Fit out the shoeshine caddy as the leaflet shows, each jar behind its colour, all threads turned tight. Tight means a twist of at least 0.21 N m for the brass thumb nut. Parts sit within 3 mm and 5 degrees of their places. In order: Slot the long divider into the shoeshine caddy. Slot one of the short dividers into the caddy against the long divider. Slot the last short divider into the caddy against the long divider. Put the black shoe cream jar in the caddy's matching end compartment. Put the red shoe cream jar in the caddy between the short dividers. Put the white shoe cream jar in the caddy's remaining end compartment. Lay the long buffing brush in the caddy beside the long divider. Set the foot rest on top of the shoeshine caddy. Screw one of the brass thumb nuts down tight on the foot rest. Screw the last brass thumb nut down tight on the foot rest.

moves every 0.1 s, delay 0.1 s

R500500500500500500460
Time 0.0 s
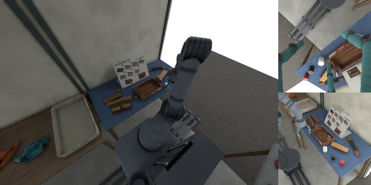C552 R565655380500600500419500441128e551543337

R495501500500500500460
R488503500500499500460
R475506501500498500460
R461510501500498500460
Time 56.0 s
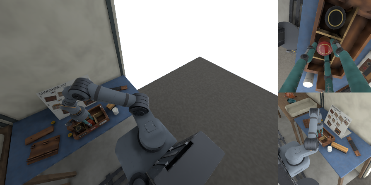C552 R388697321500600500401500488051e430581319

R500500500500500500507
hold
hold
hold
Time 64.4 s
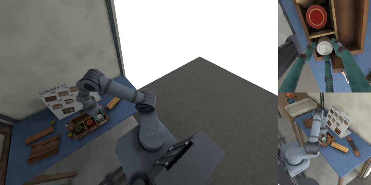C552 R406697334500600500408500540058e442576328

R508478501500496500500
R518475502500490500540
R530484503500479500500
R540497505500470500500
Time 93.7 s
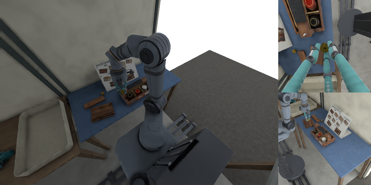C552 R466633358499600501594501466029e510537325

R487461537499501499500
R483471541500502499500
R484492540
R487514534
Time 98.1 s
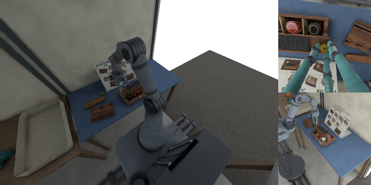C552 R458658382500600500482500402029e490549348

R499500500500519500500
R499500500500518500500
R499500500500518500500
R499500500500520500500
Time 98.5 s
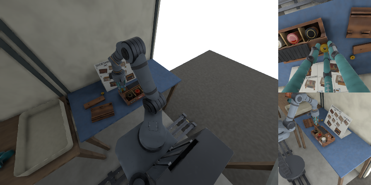C552 R458658382500600500454500411029e490549348

R499500500500533500500
R499500500500547500500e501501500
R499500500500553500500
R499500500500555500500
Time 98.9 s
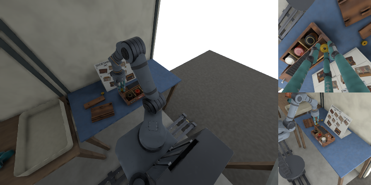C552 R458658382500600500414500448029e490549348

R499500500500556500500
R499500500500555500500
R499500500500555500500
R499500500500555500500
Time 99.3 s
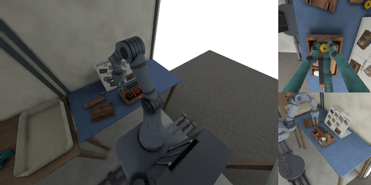C552 R458658382500600500404500528029e489548348

R499500501500555500500
R499500501500555501500
R499500501500555500500
R499500501499555500500
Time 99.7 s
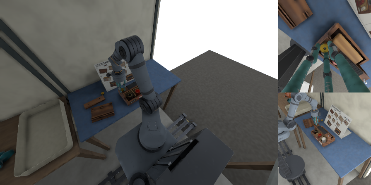C552 R458658382500600500454500589029e487547348

R500500501500555500500e501500500
R500500501500553500500
R500500501500542500500
R500500501500529500500
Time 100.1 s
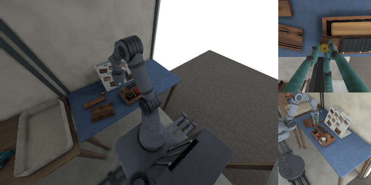C552 R457658382500600500530500595029e487547348

R500500501500515500500
hold
hold
R500500501501497500510
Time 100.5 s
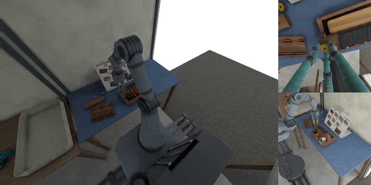C552 R458658382500600500548500588029e486546347

R500500501501491500500
R500500501500474500500
R500500500500458500500
R501500499500450500500
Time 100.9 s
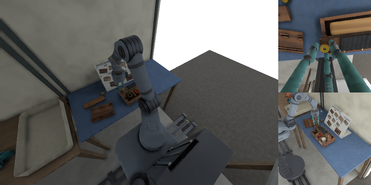C552 R458658382500600500524500597040e487547347

R500500499500448500500
R500500500500448500500
R500500500500448500500
R500500500500448500500
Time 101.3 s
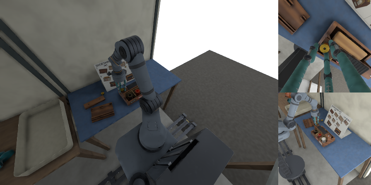C552 R457658382500600500449500586040e488547347

R500500500500448500500
R500500500500448500500
R500500500500448500500
R500500500500448500500
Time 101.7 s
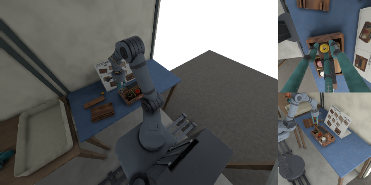C552 R458658382500600500404500527040e489548348

R500500500500448500500
R500500500500449500500
R500500500500449500500
R500500500500448500500
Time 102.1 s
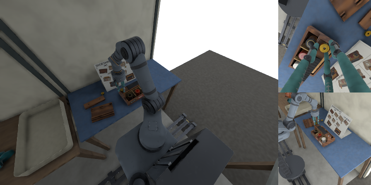C552 R457658382500600500412500453040e489548348

R500500500500447500500
R501500500500448500500
R500500500500448500500
R500500500500448500500
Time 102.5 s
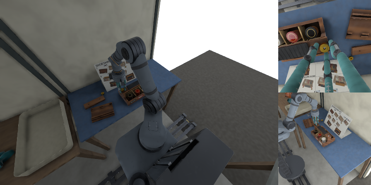C552 R458658382500600500471500404040e490549348

R500500500500449500500
R500500500500448500500
R500500500500447500500
R500500500500448500500
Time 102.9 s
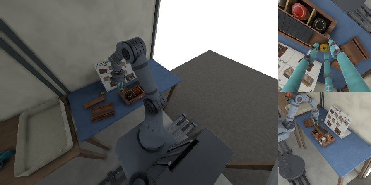C552 R457658382500600500546500411040e490549348

R500500500500449500500e504504500
R500500500501449500500
R501500500501450500500
R500500500500460500500
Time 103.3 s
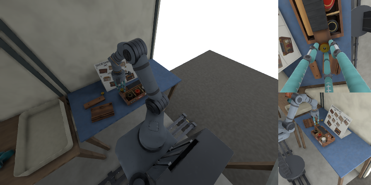C552 R457658382500600500594500467040e491550348

R499500500500472500483
R500500500500488500500
R500500500500504500500
R500500500500525500500
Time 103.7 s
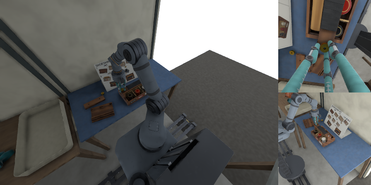C552 R458658382500600500600500499030e492550348

R499500500500543500500
R499500500500550500500
R499500500500552500500
R499500500500552500500
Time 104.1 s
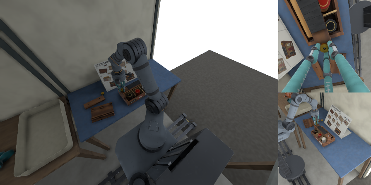C552 R458658382501600500582500442029e491550348

R499500500500553500500
R499500501500553500500
R499500501500552501500
R499500501500552501500
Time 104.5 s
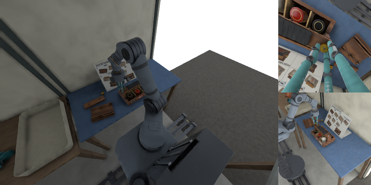C552 R458658382501600500517500402029e490549348

R499500501500552500500e501501501
R499500501500552500500
R500500501500552501500
R500500501500553501500
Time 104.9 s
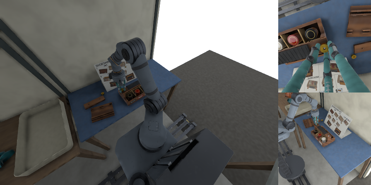C552 R457659382501600500445500417029e490550348

R500500501500553501500
R500500501500552500500
R500500501500552500500
R500500500500552500500
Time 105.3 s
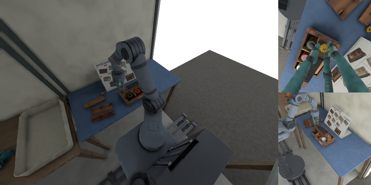C552 R457658382500600500402500479030e489549348

R500500500500552500500
R500500500500552500500
R500500500500552500500
R500500500500552500500
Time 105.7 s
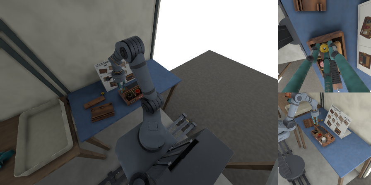C552 R457659382500600500416500554030e488548348

R500500500500552500500
R500500500500552500500e500500499
R500500500500552500500
R500500500500551500500
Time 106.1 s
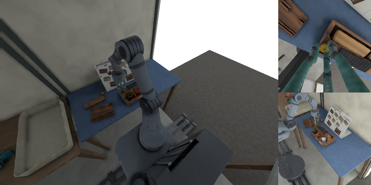C552 R458658382500600500477500597030e488547348

R500500500500550500500
R500500500500541500500
R500500500500529500500
R500500500500515500500
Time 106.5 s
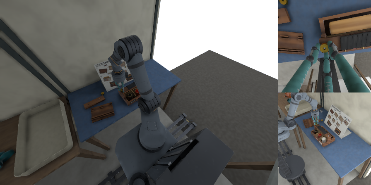C552 R458658382500600500541500591030e486546347

hold
hold
R500500500500497500510
R500500500500491500500
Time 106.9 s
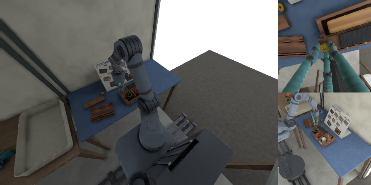C552 R458658382500600500548500588030e486546347

R500500500500474500500
R500500500500458500500
R500500500500450500500
R500500500500448500500
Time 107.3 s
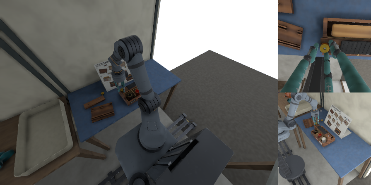C552 R458658382500600500505500600040e487547347

R500500500500448500500
R500500500500448500500
R500500500500448501500
R500500500500448501500
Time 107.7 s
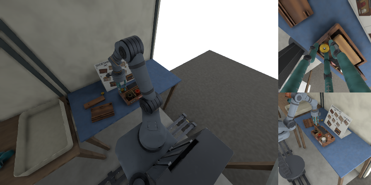C552 R457658382500600500434500575040e487547348

R500500500500448500500
R500500500500448500500
R500500500500448500500
R500500500500448500500
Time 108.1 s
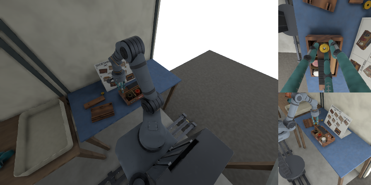C552 R458658382500600500400500507040e489548348

R500500500500449500500
R500500500500449500500e504504501
R500500500500448500500
R501500500500448500500
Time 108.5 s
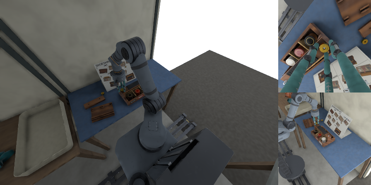C552 R458658382500600500423500437040e490549348

R500500500500447500500
R499500500500448500500
R500500500500449500500
R501500500500448500500
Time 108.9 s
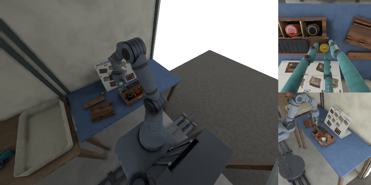C552 R457658382500600500489500401040e490549348

R500500500500448500500
R500500500500448500500
R500500500500448500500
R500500500500448500500
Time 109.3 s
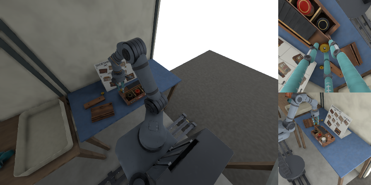C552 R458658382501600500561499421040e491550348

R500500500500448500500
R500500500500450500500
R500500500500459500500
R500500500500473500483
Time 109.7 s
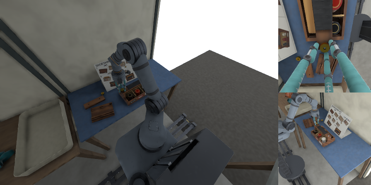C552 R458658382501600500599499483040e491550348

hold
R500500500500503500500
R500500500500525500500
R500500501501543500500
